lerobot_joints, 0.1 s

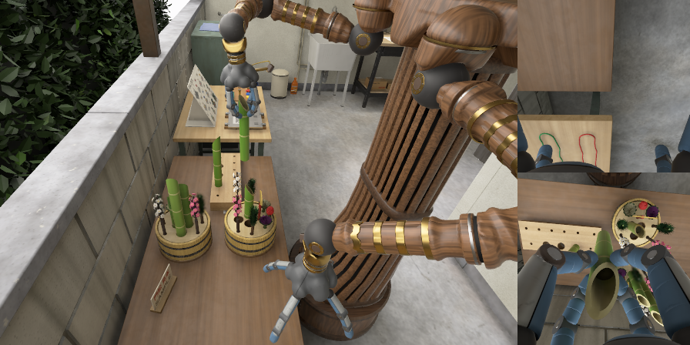R joints 33 100 -90 110 107 -89 29, 571 -51 538, -14 -1 -99, 66 74 -10, 32, tips 0 -25 178, 25 0 178, 0 27 179, -27 0 178. L joints 88 92 -127 120 71 -57 80, 429 519 227, 0 0 -100, -72 -69 0, 195, tips 0 136 159, 138 0 162, 0 -138 162, -138 0 162. Torso joints 500. Base. Camera 633 910 1004, -11 -78 -62, -99 10 5
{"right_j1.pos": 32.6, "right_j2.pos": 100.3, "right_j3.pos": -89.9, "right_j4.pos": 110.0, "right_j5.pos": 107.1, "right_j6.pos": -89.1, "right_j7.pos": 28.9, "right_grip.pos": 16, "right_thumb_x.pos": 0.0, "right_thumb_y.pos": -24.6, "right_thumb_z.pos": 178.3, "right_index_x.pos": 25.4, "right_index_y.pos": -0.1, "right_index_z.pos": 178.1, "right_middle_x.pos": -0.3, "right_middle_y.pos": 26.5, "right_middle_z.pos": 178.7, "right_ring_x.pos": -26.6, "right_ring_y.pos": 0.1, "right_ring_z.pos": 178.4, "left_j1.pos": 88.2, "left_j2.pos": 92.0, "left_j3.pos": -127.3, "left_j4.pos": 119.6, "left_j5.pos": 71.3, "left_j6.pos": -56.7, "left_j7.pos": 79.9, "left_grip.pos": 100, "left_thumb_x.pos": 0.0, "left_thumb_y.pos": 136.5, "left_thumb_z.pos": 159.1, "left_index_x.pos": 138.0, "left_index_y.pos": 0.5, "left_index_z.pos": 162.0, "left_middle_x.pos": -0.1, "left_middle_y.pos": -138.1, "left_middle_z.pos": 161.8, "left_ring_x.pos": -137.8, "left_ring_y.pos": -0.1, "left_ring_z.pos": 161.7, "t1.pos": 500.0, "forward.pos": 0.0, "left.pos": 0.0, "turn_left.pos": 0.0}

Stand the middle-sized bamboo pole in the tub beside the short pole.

{"right_j1.pos": 26.7, "right_j2.pos": 99.9, "right_j3.pos": -89.7, "right_j4.pos": 109.4, "right_j5.pos": 107.0, "right_j6.pos": -89.0, "right_j7.pos": 29.2, "right_grip.pos": 9, "right_thumb_x.pos": 0.0, "right_thumb_y.pos": -13.5, "right_thumb_z.pos": 172.7, "right_index_x.pos": 10.3, "right_index_y.pos": 0.7, "right_index_z.pos": 170.4, "right_middle_x.pos": -0.2, "right_middle_y.pos": 9.1, "right_middle_z.pos": 169.8, "right_ring_x.pos": -8.8, "right_ring_y.pos": 0.0, "right_ring_z.pos": 169.5, "left_j1.pos": 88.2, "left_j2.pos": 91.9, "left_j3.pos": -127.4, "left_j4.pos": 119.6, "left_j5.pos": 71.2, "left_j6.pos": -56.7, "left_j7.pos": 79.9, "left_grip.pos": 100, "left_thumb_x.pos": 0.0, "left_thumb_y.pos": 136.4, "left_thumb_z.pos": 159.1, "left_index_x.pos": 137.9, "left_index_y.pos": 0.5, "left_index_z.pos": 162.1, "left_middle_x.pos": -0.1, "left_middle_y.pos": -138.0, "left_middle_z.pos": 162.0, "left_ring_x.pos": -137.3, "left_ring_y.pos": -0.3, "left_ring_z.pos": 161.5, "t1.pos": 500.5, "forward.pos": -0.1, "left.pos": -0.1, "turn_left.pos": 0.0}
